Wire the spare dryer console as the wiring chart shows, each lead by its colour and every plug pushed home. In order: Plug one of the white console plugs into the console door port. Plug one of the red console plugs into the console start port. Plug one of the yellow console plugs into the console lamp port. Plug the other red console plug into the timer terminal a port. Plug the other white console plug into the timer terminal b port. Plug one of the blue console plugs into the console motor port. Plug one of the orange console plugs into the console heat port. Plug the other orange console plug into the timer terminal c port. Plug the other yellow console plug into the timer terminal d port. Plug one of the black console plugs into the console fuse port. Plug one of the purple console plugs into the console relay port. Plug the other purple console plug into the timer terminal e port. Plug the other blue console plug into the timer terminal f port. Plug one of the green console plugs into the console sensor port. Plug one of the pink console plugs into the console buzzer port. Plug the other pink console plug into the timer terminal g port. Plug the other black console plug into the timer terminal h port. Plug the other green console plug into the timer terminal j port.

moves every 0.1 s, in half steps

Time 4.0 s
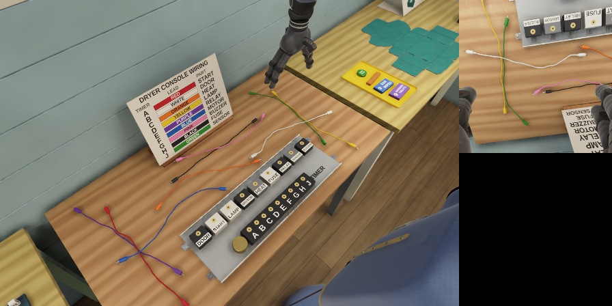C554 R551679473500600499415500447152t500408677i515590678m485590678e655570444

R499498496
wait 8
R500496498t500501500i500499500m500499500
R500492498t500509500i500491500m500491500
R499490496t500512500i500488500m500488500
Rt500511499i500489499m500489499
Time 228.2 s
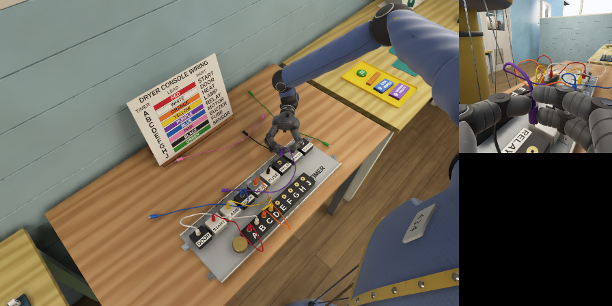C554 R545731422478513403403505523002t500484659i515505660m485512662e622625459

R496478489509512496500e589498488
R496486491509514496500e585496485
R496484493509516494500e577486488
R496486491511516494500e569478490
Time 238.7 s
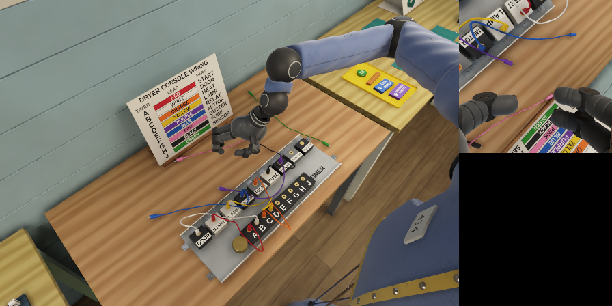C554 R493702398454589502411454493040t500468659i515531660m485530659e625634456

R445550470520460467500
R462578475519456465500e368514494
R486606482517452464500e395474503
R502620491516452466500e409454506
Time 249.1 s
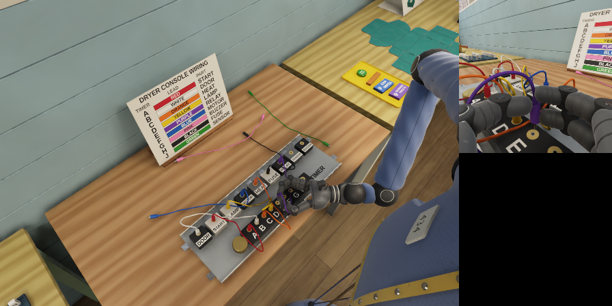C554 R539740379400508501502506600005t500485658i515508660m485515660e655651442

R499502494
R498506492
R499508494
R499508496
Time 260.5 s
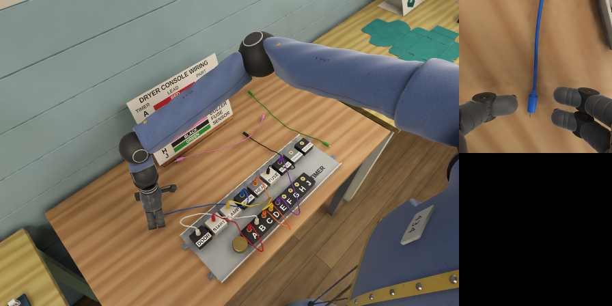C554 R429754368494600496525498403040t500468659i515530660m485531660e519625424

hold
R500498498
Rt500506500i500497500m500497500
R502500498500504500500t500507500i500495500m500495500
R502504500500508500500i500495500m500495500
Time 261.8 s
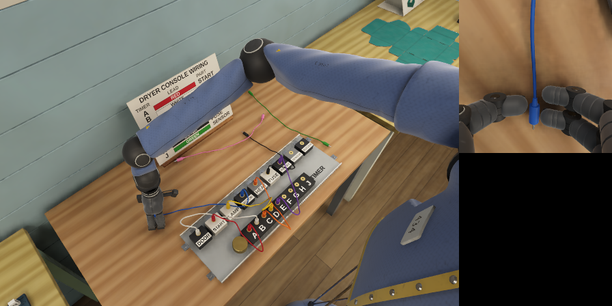C554 R429759368493600497517498401014t500480659i515516660m485516660e519630423

Rt500504500i500495500m500495500
Rt500504500i500495500m500495500
Rt500504500i500495500m500495500
Rt500499499i500495500m500501500
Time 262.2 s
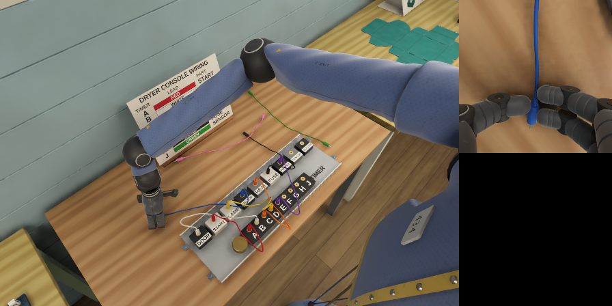C554 R429759368493600497517498401005t500483659i515510660m485512661e519630424

Rt500502498i500499499m500498498
Rt500504498i500498499m500496498
hold
hold
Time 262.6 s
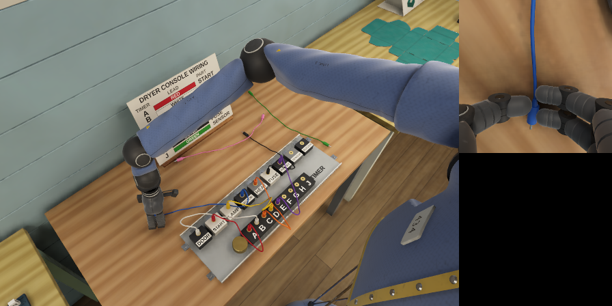C554 R429759368493600497517498401004t500484659i515509660m485512660e519630423

Ri500498499
Rt500504498
hold
hold
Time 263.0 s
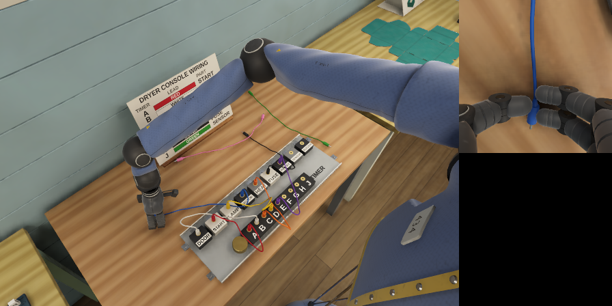C554 R429759368493600497517498401003t500484659i515509660m485512661e519630423

R502482498
R502462498
R504438499500504502500
R511422502501510504500
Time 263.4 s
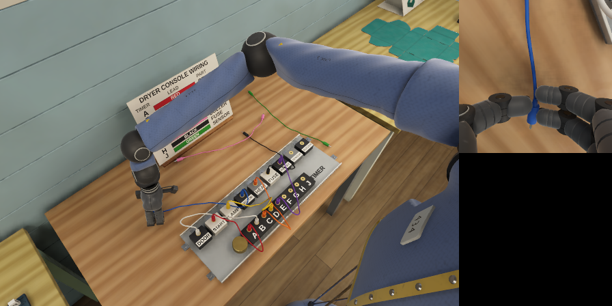C554 R430750368492600497515498401003t500485658i515509660m485512661e520626426

R532414516498524511500e552462555
R555418528495538515500e586476572
R574438542491550518500e617492582
R581460549490556520500
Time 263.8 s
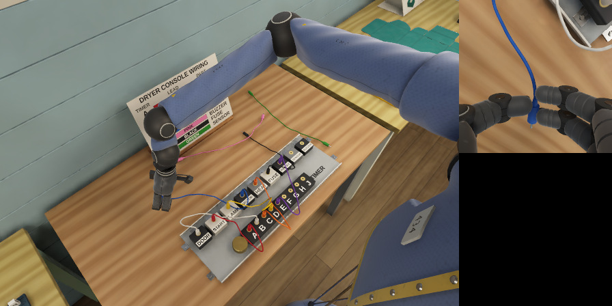C554 R441735376479598498485494401003t500485659i515509660m485512661e537620440

R584478552486562521500t500505498i500497498m500495498
R582484553482564522500m500494498
R578484551476566523500t500506497i500496498m500494497
R576484552474568524500m500493497e665516546
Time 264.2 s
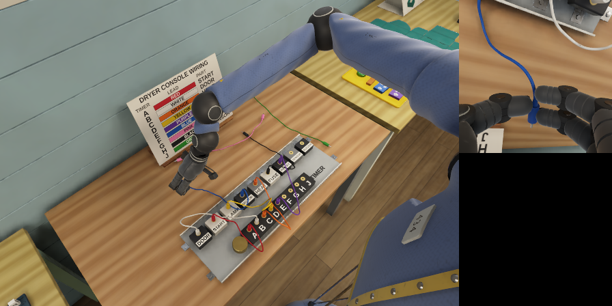C554 R458732387463593498444476421002t500485659i515508660m485512661e569624453

R572482553470568524500e665508536
R566478554468568525500e665504528
R565476556464566524500e665502517
R563474557460564524500e663492509
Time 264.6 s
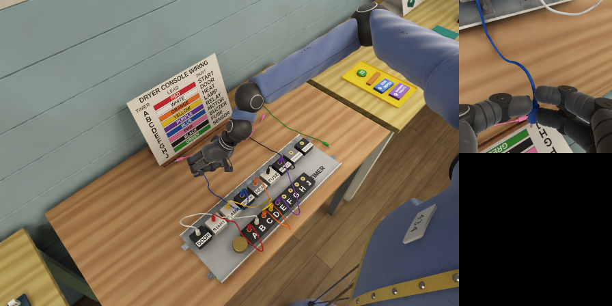C554 R472727399447585499421450465002t500485659i515508660m485512661e602625459

R563472557459560527500e662480504
R565468556457558527500
R573466548452556526500
R581464538450554526500
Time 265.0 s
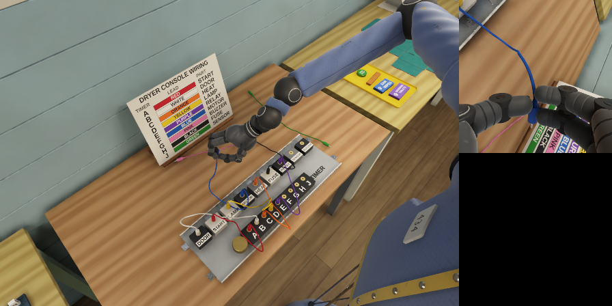C554 R486720411432574500428434519002t500485659i515508660m485512661e633620459

R590464520449552529500
R595462503447550529500
R599464484443546530500
R599466467441542532500
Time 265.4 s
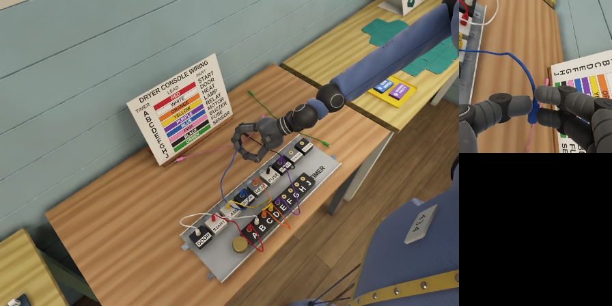C554 R506712411419559500457440567002t500485659i515508660m485512661e660609454

R603472454441538532500
R604478448442534534500
R604488440442530536500
R603500434444526536500
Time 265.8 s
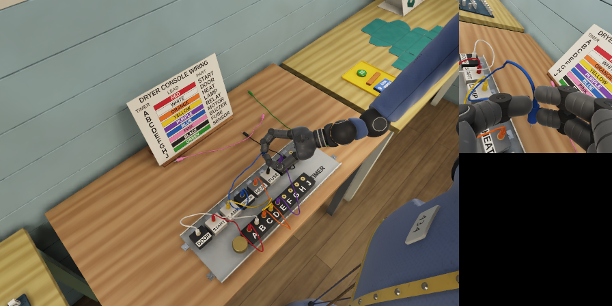C554 R527707400408539501488469594002t500485659i515508660m485512661e672603449

R593520428450518537500
R582544424459514537500e475598499
R566574433475508536500
R546596448490502533500
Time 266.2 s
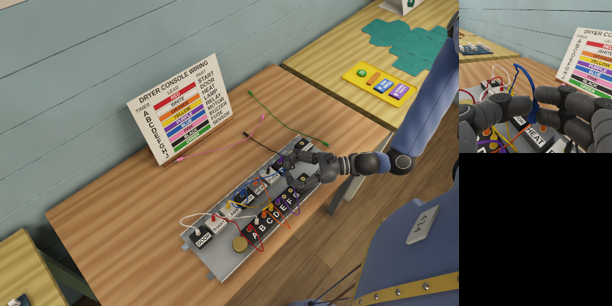C554 R543717387401516502501494600002t500485659i515508660m485512661e669620448

R530606465499500523500
R514602479500500512500
R503582487e470576482
R498558492
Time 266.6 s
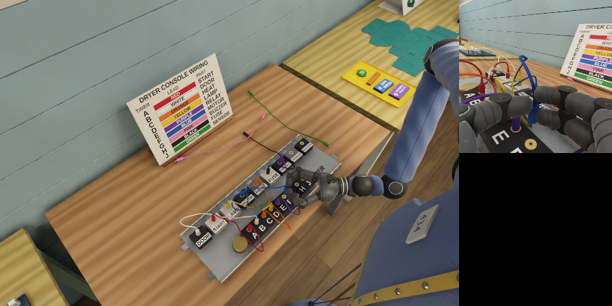C554 R546736384400507501501494600002t500485659i515508660m485512661e662644443

R499532496
hold
R502500498
hold
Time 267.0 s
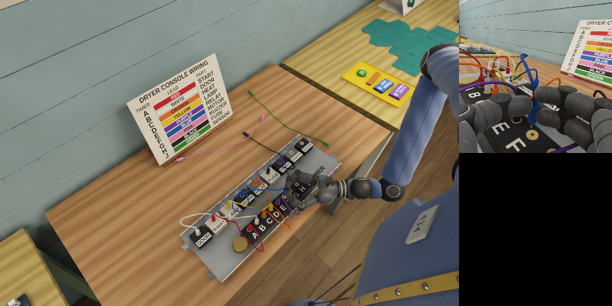C554 R546739384400508502501494600002t500485659i515508660m485512661e660647442

hold
R502500500502502498500
R506502501503502493500
R506502501501502494500
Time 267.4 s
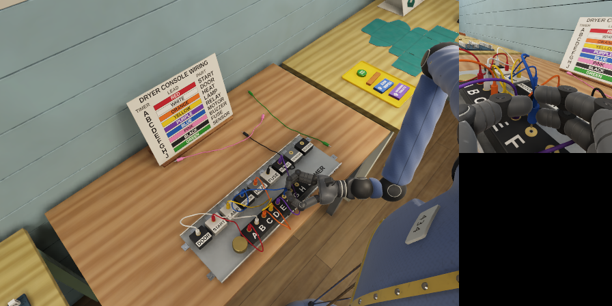C554 R546740385401511503502493600002t500485659i515508660m485512661e660646442

R502500500
R500502498
R500504498
R500504498
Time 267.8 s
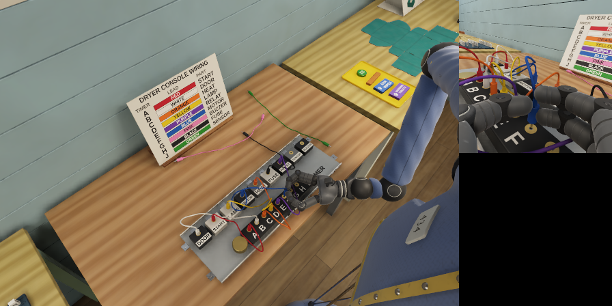C554 R546741385401511503502493600002t500485659i515508660m485512661e660646442

R497504496
R497504496
R500506498
R502506498
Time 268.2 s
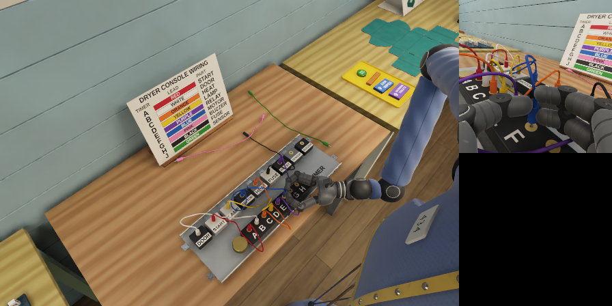C554 R546742385401511503502493600002t500485659i515508660m485512661e660647442

R502506498
R502506498
hold
hold
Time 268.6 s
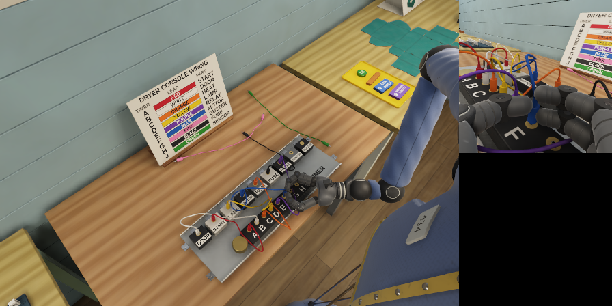C554 R546743385401511503502493600002t500485659i515508660m485512661e660648441

R502504498
R502508498t500510494i500494496m500490495
R499510496t500514492i500491494m500487493
R499514496
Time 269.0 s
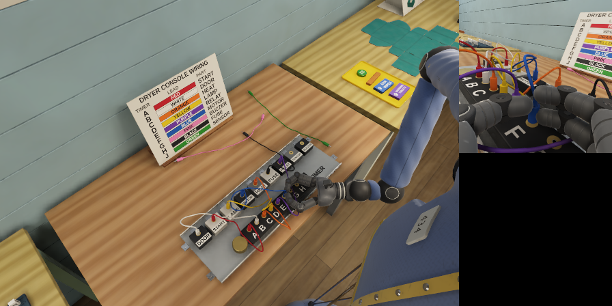C554 R546744385401511503502493600001t500485659i515507659m485512661e660649441

R502516498i500491495
R500514498
hold
Rm500486493
hold
